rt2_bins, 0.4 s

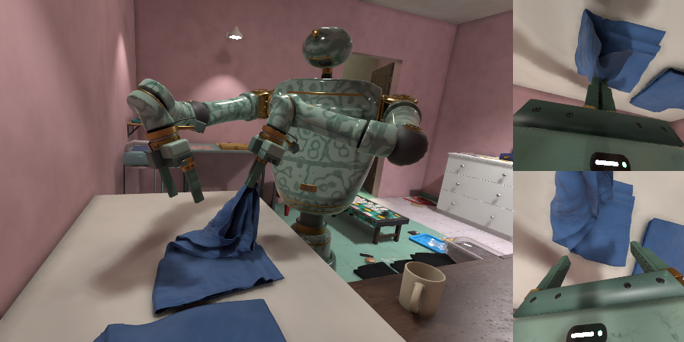R 583 -198 1030, -17 27 -95, 39 90 19, 110. L 430 -102 1039, 21 -32 -92, 74 67 -7, 3. Base. Camera 1052 168 1227, -90 -37 -22, -39 92 7

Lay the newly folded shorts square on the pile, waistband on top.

0 130 146 125 127 106 167 0 128 128 128 128 128 128 241 128 128 128
